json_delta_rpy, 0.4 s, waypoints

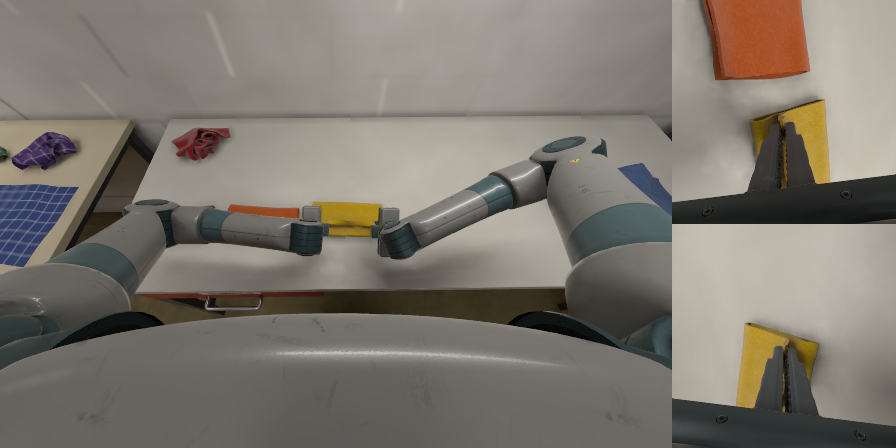R 477 -141 861, 57 -1 -82, -82 1 -57, 4. L 484 63 859, 57 0 -82, 82 -1 57, 6. Base. Head 0 62. Camera 120 0 1547, 47 0 -88, 0 -100 0

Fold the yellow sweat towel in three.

{"right": {"position": {"x": -2.2, "y": -0.1, "z": -2.3}, "rotation": {"roll": -0.1, "pitch": -0.4, "yaw": 0.0}, "grip": 0.01}, "left": {"position": {"x": -2.0, "y": 0.7, "z": -2.7}, "rotation": {"roll": 0.0, "pitch": -0.4, "yaw": 0.0}, "grip": 0.06}}
